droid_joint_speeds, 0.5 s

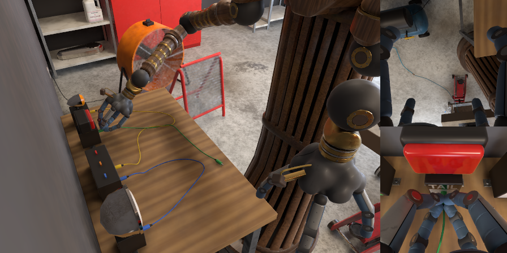R joints 99 69 -119 114 -160 37 9, 627 -543 65, 73 -7 -67, -55 -65 -53, 8, tips 0 -11 177, 10 1 176, -2 16 180, -16 1 179. L joints 83 97 -82 133 -80 91 -12, 467 384 356, -1 0 -100, 46 -89 0, 195, tips 0 110 179, 110 0 179, 0 -110 179, -110 0 179. Torso joints 408. Camera 889 532 898, -44 -63 -63, -81 58 -1

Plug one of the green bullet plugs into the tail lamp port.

[0.07, -0.02, -0.04, 0.05, -0.04, 0.00, -0.01, 1.00, 0.000, -0.006, 0.003, 0.007, -0.001, 0.005, -0.001, 0.007, 0.005, -0.005, -0.001, 0.004, 0.01, 0.00, 0.00, 0.01, 0.00, 0.00, 0.00, 0.00, 0.000, 0.000, 0.000, 0.000, 0.000, 0.000, 0.000, 0.000, 0.000, 0.000, 0.000, 0.000, 0.000]
